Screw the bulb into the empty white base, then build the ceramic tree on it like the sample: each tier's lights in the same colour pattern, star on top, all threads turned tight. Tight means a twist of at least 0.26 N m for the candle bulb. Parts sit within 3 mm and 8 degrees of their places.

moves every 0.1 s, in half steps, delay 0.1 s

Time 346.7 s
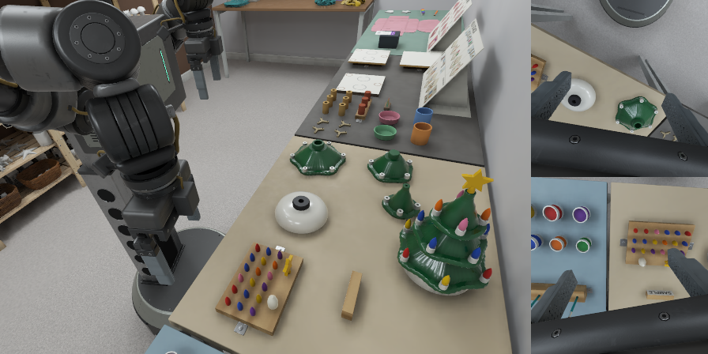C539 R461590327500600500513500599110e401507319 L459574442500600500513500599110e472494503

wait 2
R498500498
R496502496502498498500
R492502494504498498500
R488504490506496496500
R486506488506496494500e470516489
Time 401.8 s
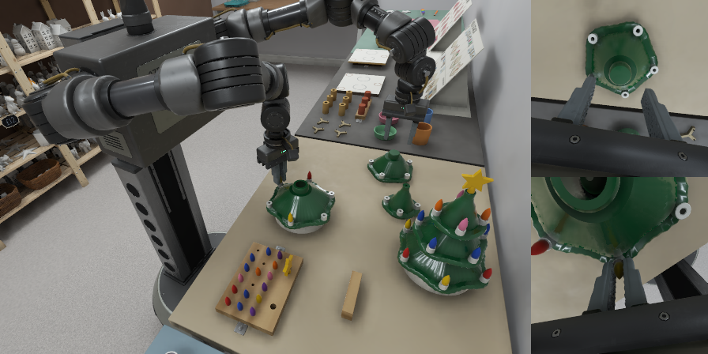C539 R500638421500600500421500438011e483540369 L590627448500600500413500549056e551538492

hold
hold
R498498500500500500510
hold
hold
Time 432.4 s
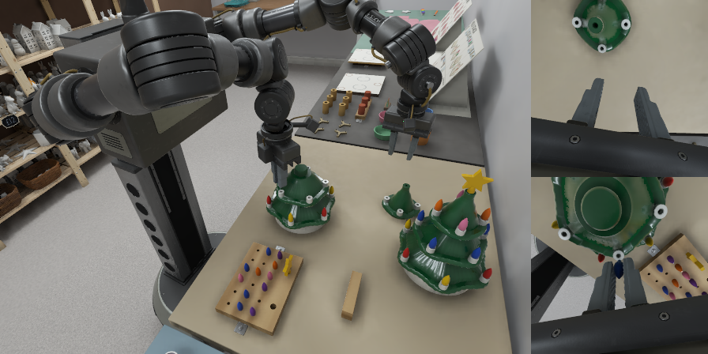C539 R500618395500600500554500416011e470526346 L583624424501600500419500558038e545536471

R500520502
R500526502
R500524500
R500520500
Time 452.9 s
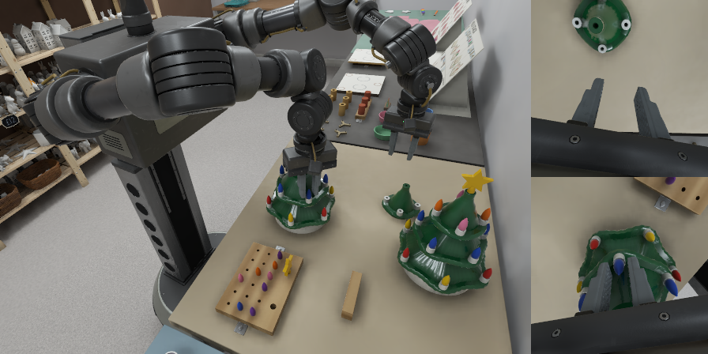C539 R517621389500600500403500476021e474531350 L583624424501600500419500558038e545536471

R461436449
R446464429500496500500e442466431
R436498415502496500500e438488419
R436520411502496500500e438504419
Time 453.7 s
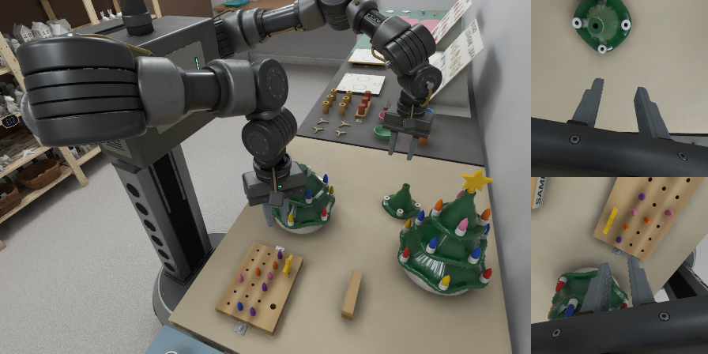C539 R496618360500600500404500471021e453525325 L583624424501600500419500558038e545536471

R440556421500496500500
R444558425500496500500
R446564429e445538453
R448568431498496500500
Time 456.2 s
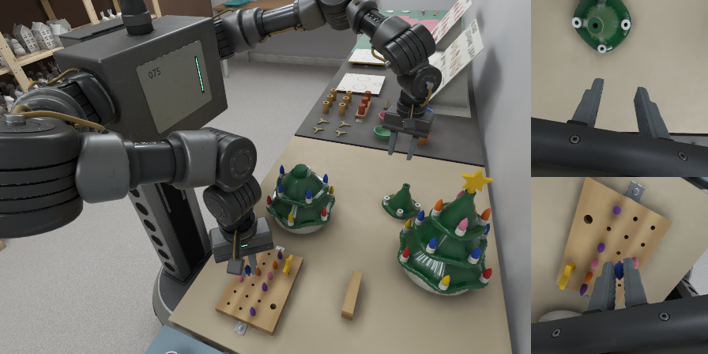C539 R482633346501600500403501477011e438538310 L583624424501600500419500558038e545535471

R546438587500520500500
R544444589500522500500
R546444589500522500500
R546446591500522500500e554462569
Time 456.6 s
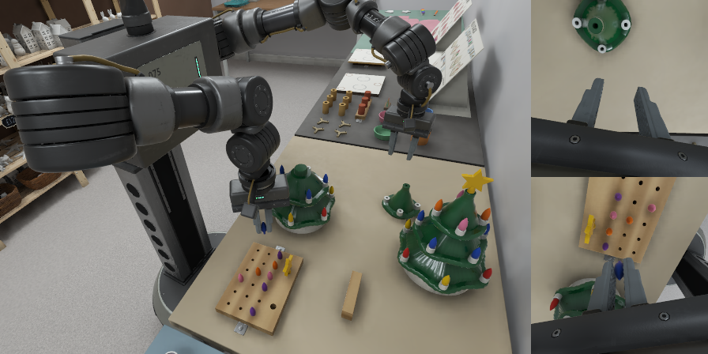C539 R492619366500600500400500494011e454528325 L583624424501600500419500558038e545536471

R548448591500522500500e552462575
R548454593500522500500e550468579
R548456593502522500500e544462587
R548460595502522500500e538458593
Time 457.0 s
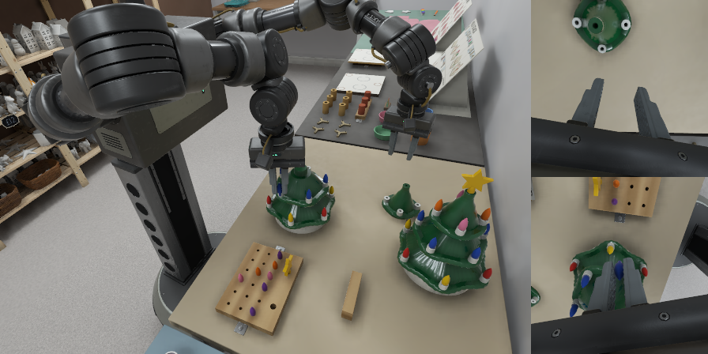C539 R501610383500600500400500508011e462522337 L583624424501600500419500558038e545536471

R550466595500522500500e538470595
R550472599500524500500e542488597
R550486597500524500500e542504593
R550504597500524498500e542516595
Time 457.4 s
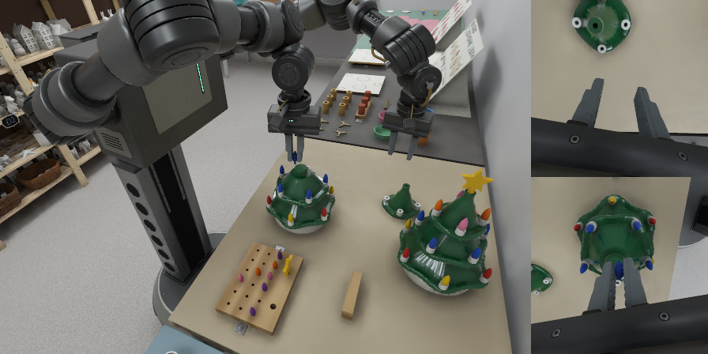C539 R511603402500600500403500524011e470516356 L583624424501600500419500558038e545536471

R544532583500520498500e542534583
R531560559500514498500e537548557
R517570532500508500500e529550529
R506560512
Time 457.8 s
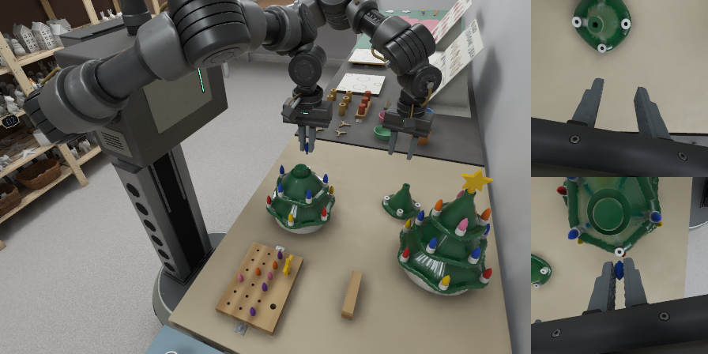C539 R519612418500600500407500536011e478522373 L583624424501600500419501558038e545535471

R502536500
hold
R498502500
hold
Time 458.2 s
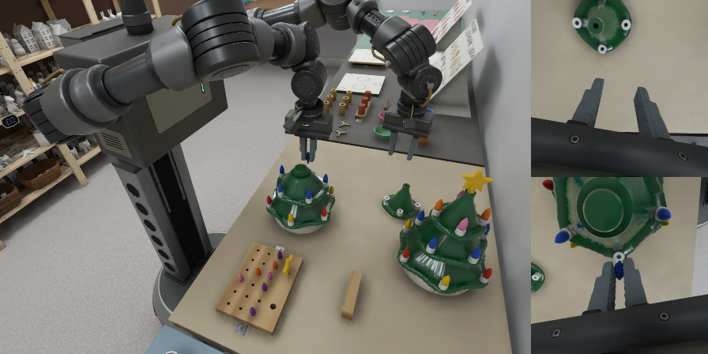C539 R520618419500600500407500537011e481528375 L583624424501600500419500558038e545535471

hold
R500510498
R502520498
R500528500
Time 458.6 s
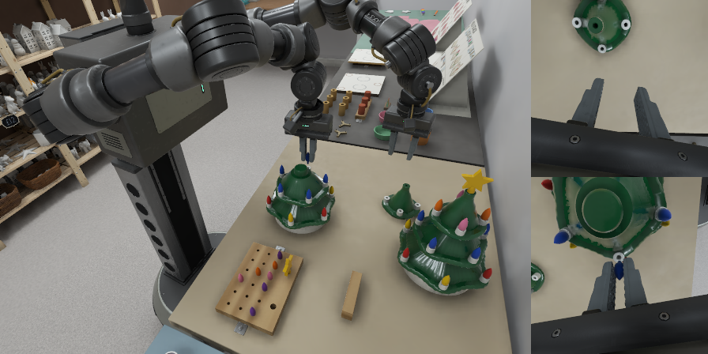C539 R520620418500600500407500537011e481529375 L583624424501600500419500558038e545535471

R500526500
R500520500
R500514500
hold
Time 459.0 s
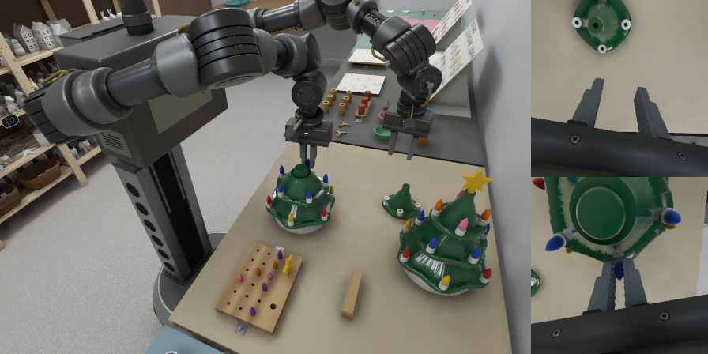C539 R520624418500600500407500537011e482532375 L583624424501600500419500558038e545535471

hold
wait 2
R500500500500500500510
hold
hold
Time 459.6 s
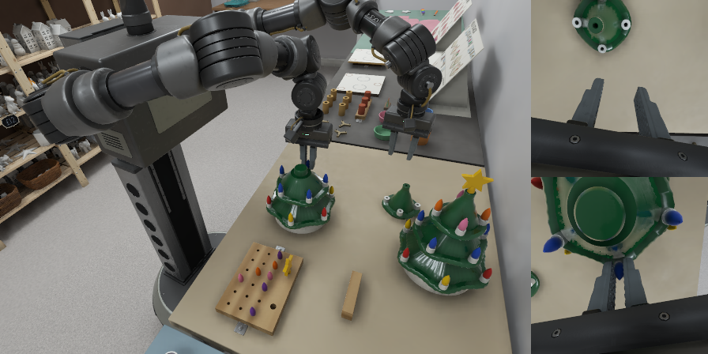C539 R520625419500600500407500537011e483532375 L583624424501600500419500558038e545535471

hold
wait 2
R500488500
R500470500
R494444492 L500496490
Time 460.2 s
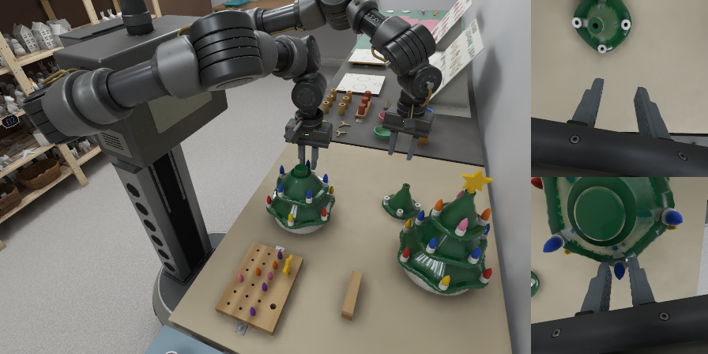C539 R520624419500600500407500537021e482532375 L583624424501600500419500558038e545535471

R484422478 L499490472
R469424453e463440449 L501490446500500502500
R452450427502498500500e458454423 L502496420
R442480411502496500500 L502504418
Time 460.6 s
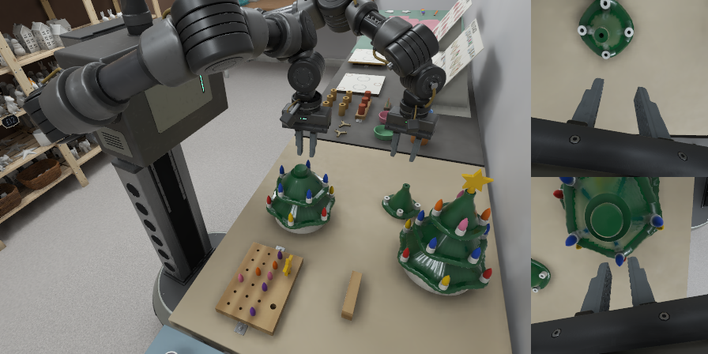C539 R517611415500600500407500537021e478523370 L584623419500600500419500558038e543536465

R440506405500496500500 L503508434
R440524407500496500500 L503508466
R440536413500496502500 L502506490
R442542417500496502500
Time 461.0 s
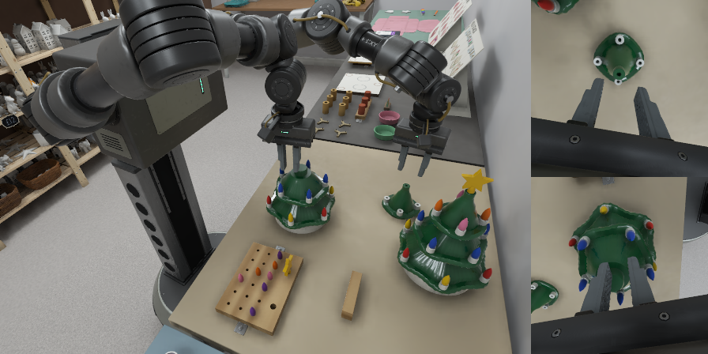C539 R505610396501600500406501534021e469521350 L584624406499600501419499558038e535544448

R442548417500496500500e458526423
R444550415500496500500e454526425
R444554415e452532427
R446558419500496500500
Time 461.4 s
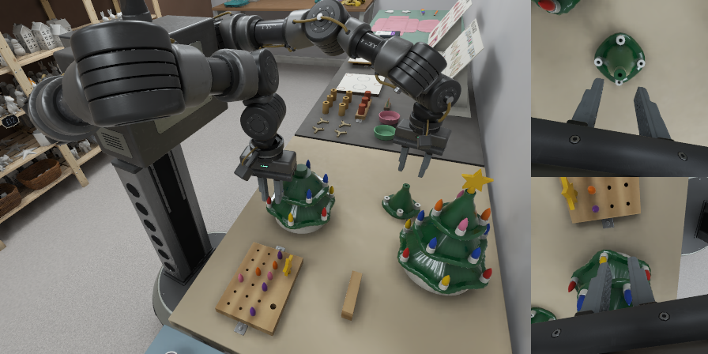C539 R493620379501600501405500532021e460526332 L584624406500600500419500558038e535544447

R448562423
R448564423
R450568425498498502500
R457570435500496500500
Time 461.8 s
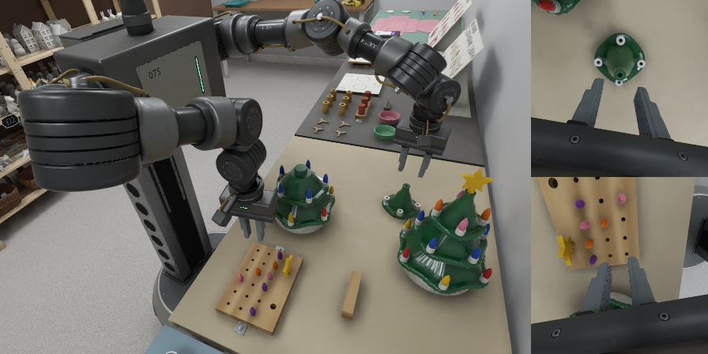C539 R483632362501600501405500530021e450535318 L584624406500600500419500558038e535544447

R465574447e461552461
R475568465
R488552484 L500500500
R498532496498500500500
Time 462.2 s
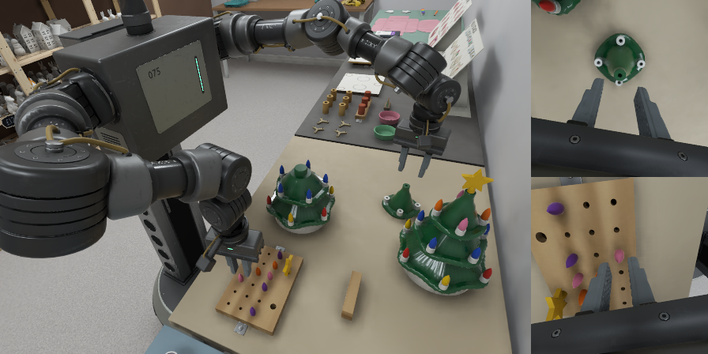C539 R475648351501600501404500528021e442548310 L584624406500600500419500558038e535544447

R502514500
hold
hold
hold
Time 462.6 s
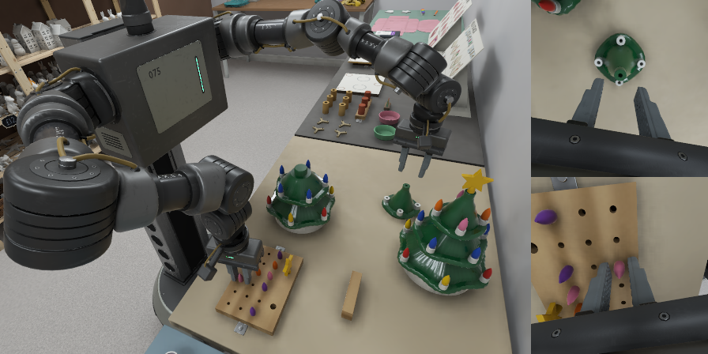C539 R475651350501600500404500528021e443550310 L584624406500600500419500558038e535544447

L500514500
L500532502
L500550502
L500556502
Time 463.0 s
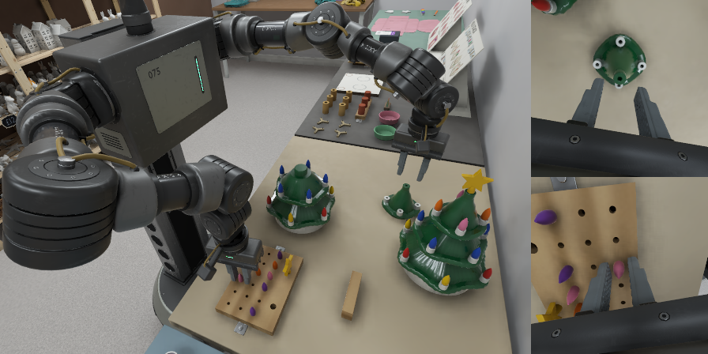C539 R475651350501600500404501528021e443550310 L584628406500600500419500558038e535546447

L498550500
L498536500
L500518500
hold
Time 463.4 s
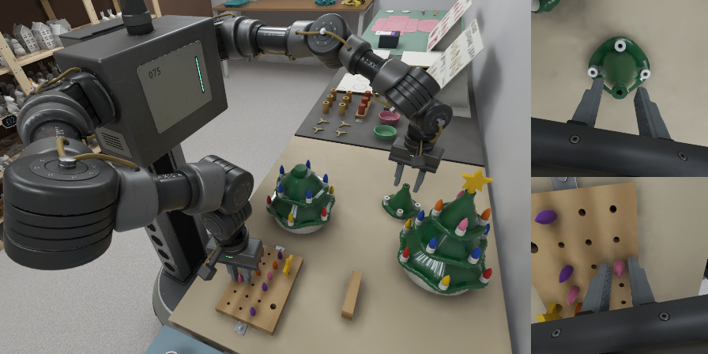C539 R475651350501600500404500528021e443550310 L584638406500600500419499558038e536552447

hold
hold
L498498500500498500462
hold
L500500500
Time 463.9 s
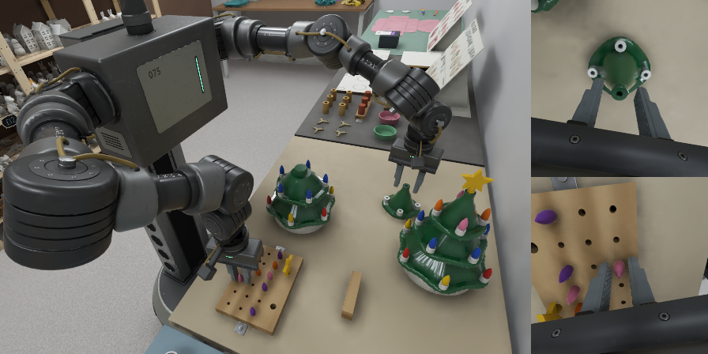C539 R475651350501600500404500528021e443550310 L584638406500600500418500558038e536553448

hold
hold
hold
L498488500
L496468500
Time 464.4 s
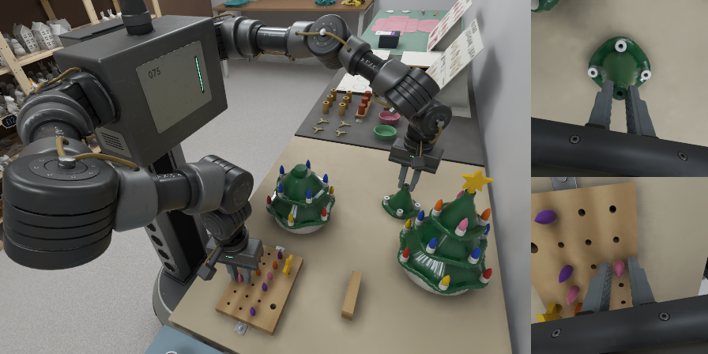C539 R475651350501600500404501528021e443550310 L584638406500600500418500558016e536553447

L484440500
L464414499500498500500
L442402499500496500500
L424406500500496500500
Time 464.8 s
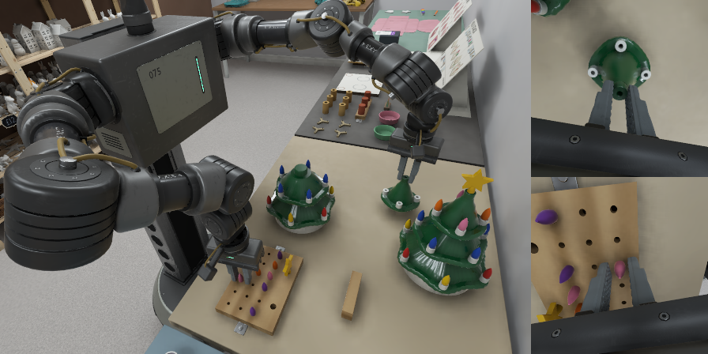C539 R475651350500600500404500528021e443550310 L581628406500600500418500557016e537543451

L414416500500496500500
L408422498500494500500
L404428496500494502500e489436534
L400434496500494502500e479432524
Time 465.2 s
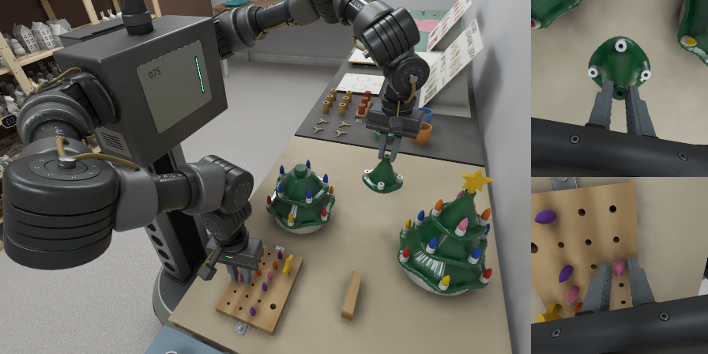C539 R475651350501600500404500528021e443550310 L564610405501600500416501554016e538527461

L396440498500494502500e472432519
L392444498500494500500e474442515
L390448496500494500500e470446509
L388454496500492502500e466448503
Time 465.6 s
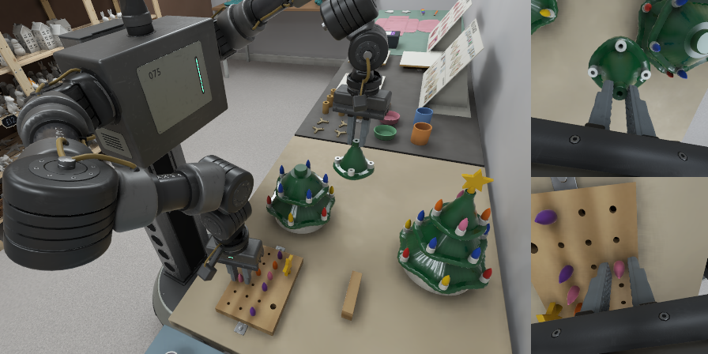C539 R475651350501600500404500528021e443550310 L544597405501600500414501551016e533514465

L390466496500492502500e468458497
L392478496500494502500
L412496496500496502500
L442514497502496502500
